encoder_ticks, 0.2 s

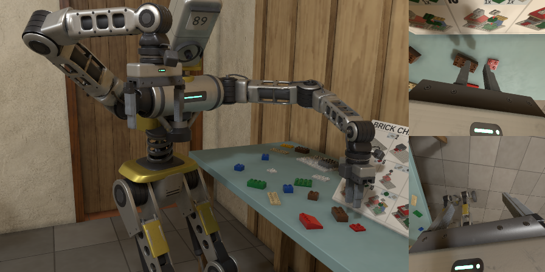R joints -13 129 31 103 -50 93 -151, 369 -321 344, 0 0 -100, 0 -100 0, 110. L joints 92 31 -109 63 -80 75 -90, 564 230 63, 0 0 -100, 86 -51 0, 30. Torso joints 348. Base. Camera 1036 -780 497, -72 65 -23, 67 74 1
1897,3512,2397,3222,1474,3101,333,110,3093,2396,811,2769,1134,2903,1028,30,348,0,0,2048

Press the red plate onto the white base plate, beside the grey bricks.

1897,3512,2397,3223,1474,3102,333,110,3057,2290,826,2607,1145,2909,966,30,348,0,0,2048
